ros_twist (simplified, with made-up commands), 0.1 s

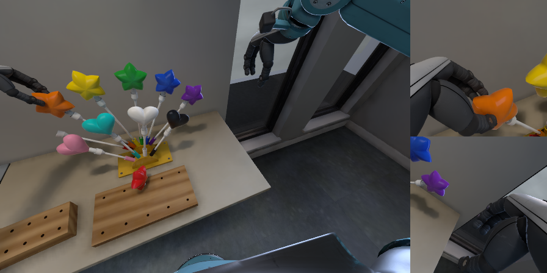R 488 -242 422, 1 0 -100, 100 0 1, 49, tips 15 15 124, 24 79 125, 6 79 125. L 607 357 367, 8 -47 -88, -98 -19 2, 29, tips 16 -23 124, 24 -66 126, 6 -67 125. Base. Head -13 48. Camera 124 -18 625, 65 -15 -74, -23 -97 0

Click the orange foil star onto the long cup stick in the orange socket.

right_twist: {linear: {x: 0.000, y: 0.000, z: 0.000}, angular: {x: 0.00, y: 0.00, z: 0.00}}
right_gripper: {position: 0.050}
right_thumb: {thumb_x: 0.000, thumb_y: 0.000, thumb_z: 0.000}
right_index: {index_x: 0.000, index_y: 0.000, index_z: 0.000}
right_middle: {middle_x: 0.000, middle_y: 0.000, middle_z: 0.000}
left_twist: {linear: {x: 0.003, y: -0.010, z: -0.020}, angular: {x: 0.00, y: 0.00, z: 0.00}}
left_gripper: {position: 0.014}
left_thumb: {thumb_x: 0.000, thumb_y: 0.000, thumb_z: 0.000}
left_index: {index_x: 0.000, index_y: 0.000, index_z: 0.000}
left_middle: {middle_x: 0.000, middle_y: 0.000, middle_z: 0.000}
cmd_vel: {linear: {x: 0.000, y: 0.000}, angular: {z: 0.00}}
head: {pan: 0.00, tilt: 0.00}
